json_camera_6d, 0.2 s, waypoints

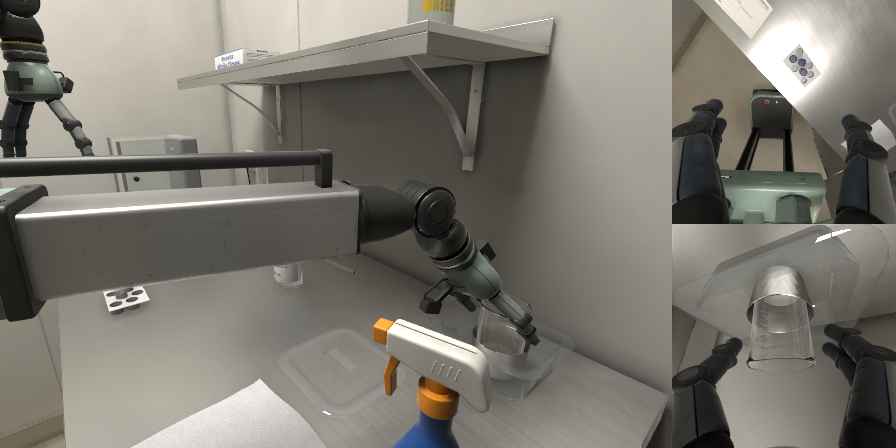R 250 141 549, 59 66 47, -38 -28 88, 91, tips 0 -56 145, 12 52 147, -12 51 147. L -521 -133 649, 0 95 31, 99 4 -12, 126, tips 0 75 145, 12 -74 147, -12 -74 147. Camera 397, 0 -95 -31
{"right": {"position": [0.250, 0.141, 0.549], "rotation": [-0.709, 0.700, -0.086, -0.384, -0.281, 0.880], "gripper": 0.091, "thumb": [0.000, -0.056, 0.145], "index": [0.012, 0.052, 0.147], "middle": [-0.012, 0.051, 0.147]}, "left": {"position": [-0.521, -0.133, 0.649], "rotation": [0.128, -0.310, 0.942, 0.992, 0.036, -0.123], "gripper": 0.126, "thumb": [0.000, 0.075, 0.145], "index": [0.012, -0.074, 0.147], "middle": [-0.012, -0.074, 0.147]}}

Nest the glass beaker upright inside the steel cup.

{"right": {"position": [0.250, 0.140, 0.548], "rotation": [-0.709, 0.700, -0.086, -0.384, -0.281, 0.880], "gripper": 0.089, "thumb": [0.000, -0.054, 0.145], "index": [0.012, 0.052, 0.147], "middle": [-0.012, 0.053, 0.147]}, "left": {"position": [-0.521, -0.133, 0.649], "rotation": [0.128, -0.310, 0.942, 0.992, 0.035, -0.123], "gripper": 0.126, "thumb": [0.000, 0.075, 0.145], "index": [0.012, -0.074, 0.147], "middle": [-0.012, -0.074, 0.147]}}
